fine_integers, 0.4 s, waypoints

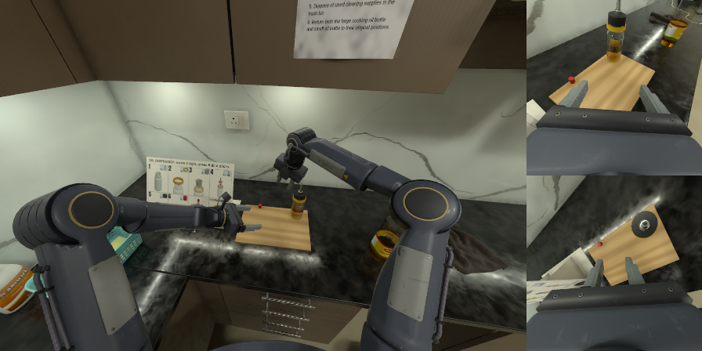R 603 -108 239, 28 12 -95, -59 -76 -27, 40. L 530 21 126, 35 -82 -46, -92 -40 1, 95. Base. Camera 60 -3 679, 80 -3 -59, -4 -100 0
60295,-10841,23903,-27436,9642,-3371,3967,52972,2058,12558,19114,-12508,11561,9543,0,0,0

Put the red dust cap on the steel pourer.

62791,-7310,17700,-27419,2902,-6926,3967,50769,6795,13934,20129,-13086,10488,9543,4,10,2
